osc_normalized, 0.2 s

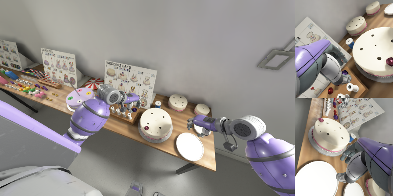R 385 -132 138, 0 0 -100, 50 86 0, 38, tips 15 21 124, 24 73 125, 6 73 125, -10 40 66. L 400 219 151, 0 0 -100, -93 37 0, 35, tips 15 -21 124, 24 -72 125, 7 -72 125, -10 -40 66. Base. Head 20 48. Camera 99 27 636, 63 23 -74, 34 -94 0

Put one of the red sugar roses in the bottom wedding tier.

[0.000, 0.000, 0.000, 0.000, 0.000, 0.000, 0.21, 0.000, 0.000, 0.000, 0.000, 0.000, 0.000, 0.000, 0.000, 0.000, 0.000, 0.000, 0.000, 0.131, 0.206, -0.142, 0.000, 0.000, 0.000, 0.26, 0.000, 0.000, 0.000, 0.000, 0.000, 0.000, 0.000, 0.000, 0.000, 0.000, 0.000, 0.000, 0.000, 0.000, 0.000, 0.000, 0.000]
